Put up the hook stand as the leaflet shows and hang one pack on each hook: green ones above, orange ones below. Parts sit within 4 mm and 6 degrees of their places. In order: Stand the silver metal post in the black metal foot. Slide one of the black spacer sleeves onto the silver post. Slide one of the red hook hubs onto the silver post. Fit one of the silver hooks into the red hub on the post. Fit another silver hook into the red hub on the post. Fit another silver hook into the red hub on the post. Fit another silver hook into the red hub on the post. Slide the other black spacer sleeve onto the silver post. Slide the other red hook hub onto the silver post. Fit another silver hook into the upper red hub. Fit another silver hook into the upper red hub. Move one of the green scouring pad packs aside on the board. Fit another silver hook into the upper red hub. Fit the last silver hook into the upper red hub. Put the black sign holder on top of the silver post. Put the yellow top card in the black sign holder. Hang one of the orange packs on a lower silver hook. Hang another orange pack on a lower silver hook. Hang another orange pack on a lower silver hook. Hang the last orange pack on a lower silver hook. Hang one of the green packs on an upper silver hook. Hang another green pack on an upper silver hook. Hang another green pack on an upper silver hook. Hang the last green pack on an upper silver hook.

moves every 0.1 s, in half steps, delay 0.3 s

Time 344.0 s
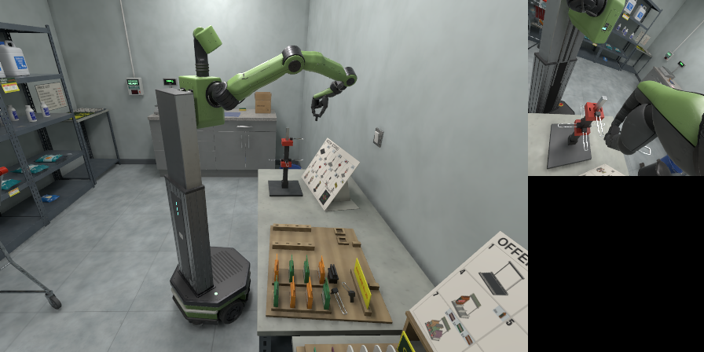C525 R570563593490599503416490553006t515532624i516560625m507545562r490543556e532500559

B478499558
B476499565
R497498500 B474498570
B472498574
B471498577
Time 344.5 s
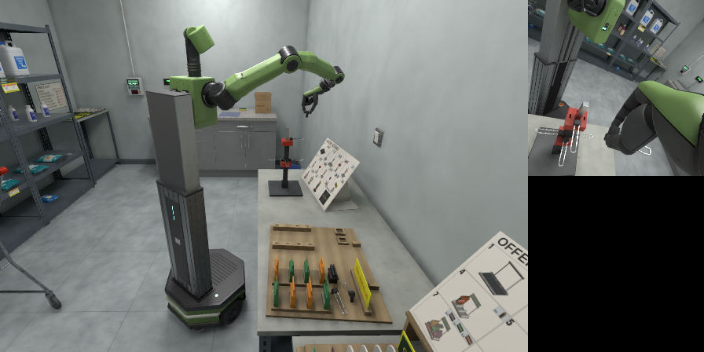C525 R560563615489599501407490536006t515532624i516560625m507545562r490543556e529500574

B470498580
R500500500 B470498582
B469497583
B468497584
B469497582
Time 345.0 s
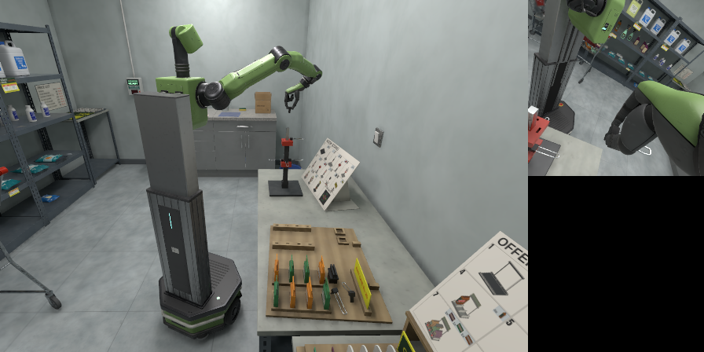C525 R537563643490599498401490508006t515532624i516560625m507545562r490543556e520500594

B469497581
B470497579
B471498576
B473498572
B474498568
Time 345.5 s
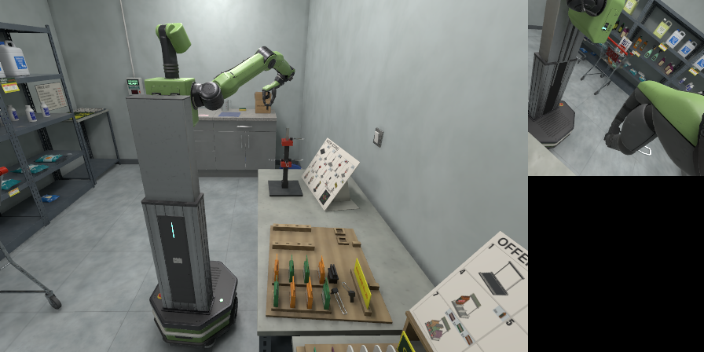C525 R504563665491599495403490477006t515532624i516560625m507545562r490543556e503500614

R500500500 B476498564
B478498558
B481498551
B483499545
R502500501 B485499538
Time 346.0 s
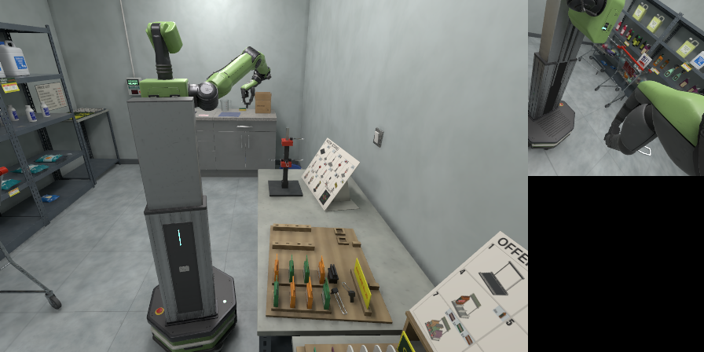C525 R473563675493599492413490452006t515532624i516560625m507545562r490543556e485500625

B488499532
R503500500 B492499524
B495499516
B497499508
B499499499
